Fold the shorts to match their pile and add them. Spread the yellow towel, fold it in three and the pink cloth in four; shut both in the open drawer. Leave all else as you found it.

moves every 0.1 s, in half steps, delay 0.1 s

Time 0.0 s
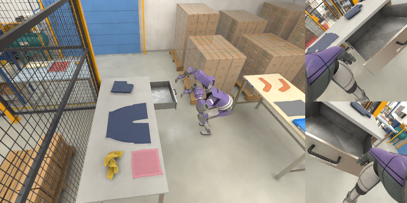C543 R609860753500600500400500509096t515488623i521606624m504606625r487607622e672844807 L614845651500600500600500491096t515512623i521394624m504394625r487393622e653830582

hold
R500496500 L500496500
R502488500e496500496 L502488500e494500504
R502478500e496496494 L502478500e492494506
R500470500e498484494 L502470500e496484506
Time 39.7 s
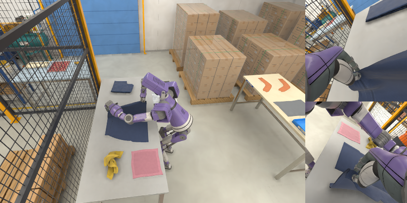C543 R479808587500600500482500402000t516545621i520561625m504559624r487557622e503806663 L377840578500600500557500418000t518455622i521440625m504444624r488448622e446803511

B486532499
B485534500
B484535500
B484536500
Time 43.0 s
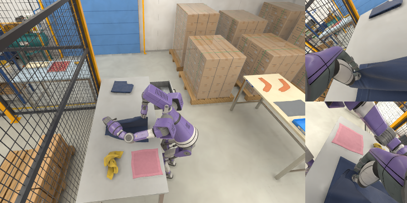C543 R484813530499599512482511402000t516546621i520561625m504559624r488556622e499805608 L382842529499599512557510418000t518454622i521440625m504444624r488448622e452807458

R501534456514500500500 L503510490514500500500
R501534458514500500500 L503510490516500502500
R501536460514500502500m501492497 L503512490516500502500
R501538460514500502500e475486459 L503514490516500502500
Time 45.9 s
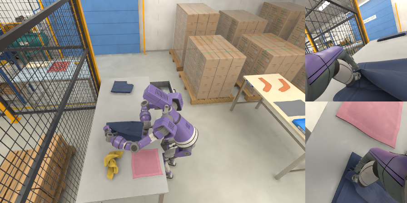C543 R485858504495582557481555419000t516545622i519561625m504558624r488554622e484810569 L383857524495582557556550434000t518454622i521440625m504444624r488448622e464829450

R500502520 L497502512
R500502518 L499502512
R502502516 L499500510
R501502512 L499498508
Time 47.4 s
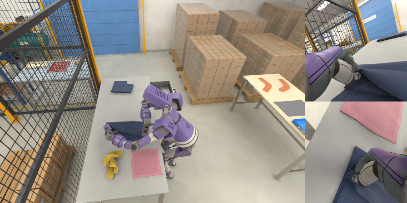C543 R485856510495582557481555419000t516545622i519561625m504558624r488554622e485809576 L383856528495582557556549433000t518454622i521440625m504444624r488448622e463828453

R499446512490500499500 L499480504494500501500
R498440518492500499500e496454533 L499478506492500499500
R499440522490500499500e499442538 L499478508492502499500e487474496
R497440525488500499500e505456544 L499476508492502499500e485474496
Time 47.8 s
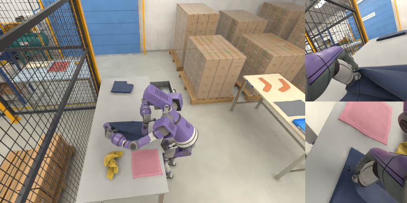C543 R485845512496586551481549415000t516545622i519561625m504558624r488554622e484803581 L383852529496585553556546431000t518454622i521440625m504444624r488448622e462826452

R497442529488500497500 L499476508490500499500e488478499
R498444532490500497500 L499476510490500499500
R496446537488502499500 L499476512490500499500
R497448539488502499500 L500478514488500499500
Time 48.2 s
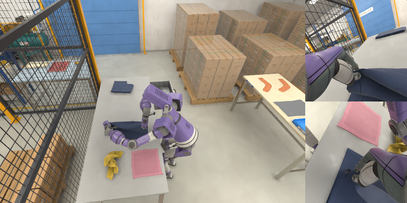C543 R485832518496590543482541411000t516545622i519561625m504558624r488555622e486796591 L382847530496588547556541428000t518454622i521440625m504444624r488448622e459821452

R497452543488500497500 L500478516488500497500
R495454545488500497500 L498480516490500497500
R494456549488500497500 L496480519490500499500
R496462551488500497500 L498482520488500499500
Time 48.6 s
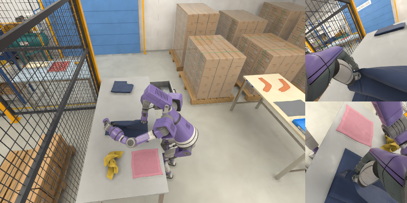C543 R484821527497594533481532407000t516545622i519561625m504558624r488555622e493793602 L382843533498592539556534425000t518454622i521440625m504444624r488448622e456816454

R497466555488500499500 L499484522488500499500
R495468559488500499500 L497486525488500499500
R495470557488500499500 L497486525488500499500
R495472557490500497500 L497486523488500499500
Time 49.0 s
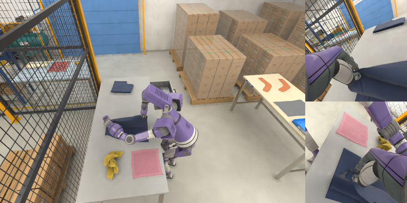C543 R483814538498597524482523404000t516545622i519561625m504558624r488555622e502794614 L382839538498595531556527422000t518454622i521440625m504444624r488448622e453811460

R494478553492500497500 L497486523490500499500
R496480547492500499500 L498490520490500499500
R496486537494500501500 L500492516
R499492524496500499500 L499494508496500500500
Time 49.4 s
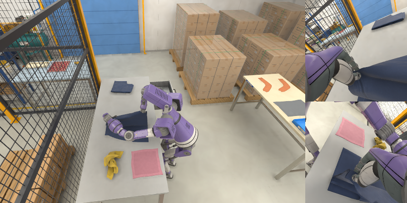C543 R482808550499599516482515403000t516546622i519561625m504558624r488555622e512794622 L381837543499597523557519420000t518454622i521440625m504444624r488448622e451806466

R499496512 L499498504
hold
hold
R500498498
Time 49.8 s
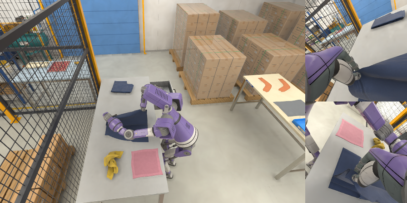C543 R482807553499599514482514402000t516546622i519561625m504558624r488555622e515795624 L381836544499598521556518419000t518454622i521440625m504444624r488448622e451805468

hold
hold
hold
R500500500
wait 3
R500496502498500500500 L500496504498500500500
R501492506496500500500 L499492508
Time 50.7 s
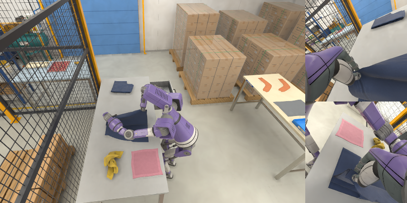C543 R482807553499599514482514403000t516546622i519561625m504558624r488555622e514795624 L381836544499598521556518419000t518454622i521440625m504444624r488448622e451805468

R499486510496502500500 L500486514496500499500
R500482514494502501500 L498480520494500499500
R498478516492500499500 L499476524492500501500
R498476518492500499500 L497474527492498501500
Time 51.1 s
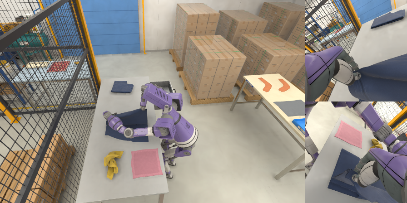C543 R482805555499599511482510402000t516546622i519561625m504558624r488555622e516794625 L381833546499598518557515419000t518454622i521440625m504444624r488448622e450802472

R498476518492500499500 L497474527492498499500
R498474518492500501500 L497474527492500499500
R500478516492500501500 L499476526494500501500
R500480514492500499500 L499478522494500501500
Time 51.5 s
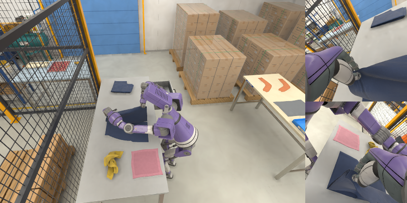C543 R481799558499600504482504402000t516546622i519561625m504558624r488555622e519794627 L380828552499599512557510419000t518454622i521440625m504444624r488448622e450796480

R499484510 L498484514
R499490506498500500500 L499488510496500500500
R498496502498500500500
R500498502 L500498502
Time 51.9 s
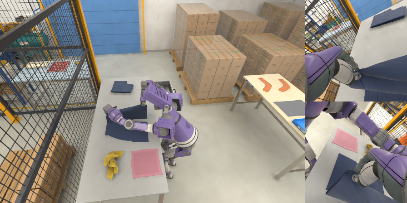C543 R481796560499600500482500402000t516546621i519561625m504558624r488555622e520793628 L380825555499600509557508418000t518454622i521440625m504444624r488448622e450791486

Ri501480492
hold
hold
hold
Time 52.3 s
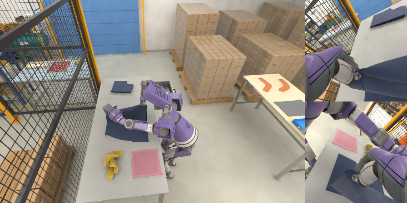C543 R481796561500600500482500402000t516546621i519561625m504558624r488555622e520793628 L380824556499600508557507418000t518454622i521440625m504444624r488448622e450791487

hold
hold
hold
hold
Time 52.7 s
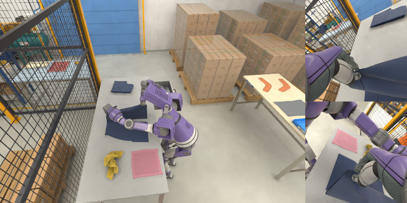C543 R481796561500600500482500402000t516546622i519561625m504558624r488555622e520793628 L380824556499600508557507418000t518454622i521440625m504444624r488448622e450791486

hold
hold
hold
hold
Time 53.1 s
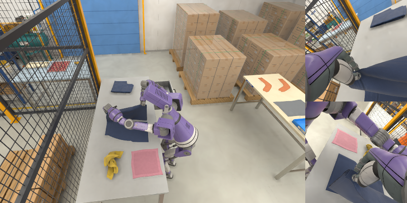C543 R481796561500600500482500402000t516546622i519561625m504558624r488555622e520793628 L380824556499600508557507418000t518454622i521440625m504444624r488448622e450791486

hold
hold
hold
hold
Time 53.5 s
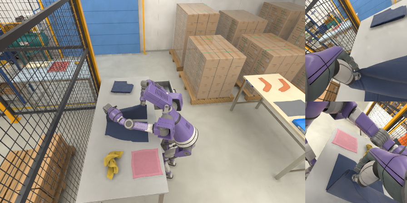C543 R481796561500600500482500402000t516546622i519561625m504558624r488555622e520793628 L380824556499600508557507418000t518454622i521440625m504444624r488448622e450791486

hold
hold
hold
hold
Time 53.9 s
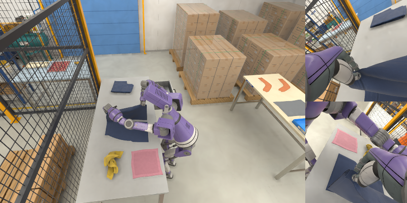C543 R481796561500600500482500402000t516546622i519561625m504558624r488555622e520793628 L380824556499600508557507418000t518454622i521440625m504444624r488448622e450791486

hold
hold
hold
R501504494502500500500 L499504494502500500500
R503510488504500501500 L501508488504500500500
